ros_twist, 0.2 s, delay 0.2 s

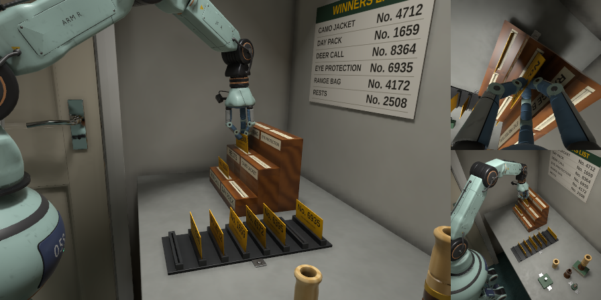R 555 289 171, 7 -3 -100, 100 0 7, 0, tips 0 -8 147, 6 5 146, -6 5 146. Base. Camera 232 -591 364, 28 93 -25, 96 -29 2

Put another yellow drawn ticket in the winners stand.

twist: {linear: {x: 0.000, y: -0.008, z: -0.022}, angular: {x: 0.08, y: -0.11, z: 0.00}}
gripper: {position: 0.000}
thumb: {thumb_x: 0.000, thumb_y: 0.000, thumb_z: 0.000}
index: {index_x: 0.000, index_y: 0.000, index_z: 0.000}
middle: {middle_x: 0.000, middle_y: 0.000, middle_z: 0.000}
cmd_vel: {linear: {x: 0.000, y: 0.000}, angular: {z: 0.00}}
